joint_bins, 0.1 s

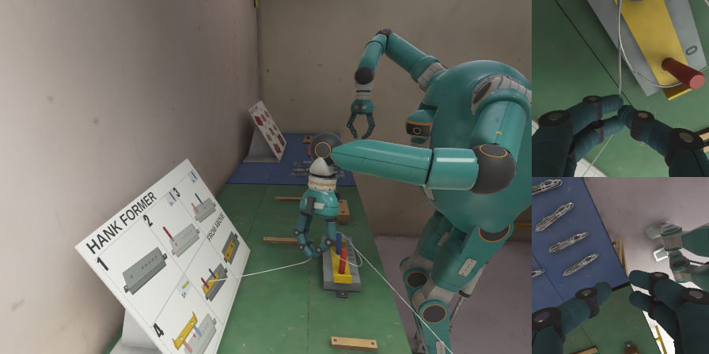R joints 134 81 -123 140 -76 61 92, 300 -222 191, 0 0 -100, -94 34 0, 16, tips 0 -17 145, 12 16 147, -12 16 147. L joints 40 69 -23 86 -118 93 161, 484 501 80, 10 17 -98, -82 57 2, 0, tips 0 6 144, 12 -6 144, -12 -4 143. Torso joints 477. Base. Camera 488 1162 494, 14 -93 -33, -99 -14 -3

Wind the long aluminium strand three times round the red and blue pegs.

128 128 128 128 128 128 128 34 128 128 128 128 128 128 128 128 128 132 126 126 123 131 127 115 0 128 128 128 128 128 128 128 128 128 128 128 128 128
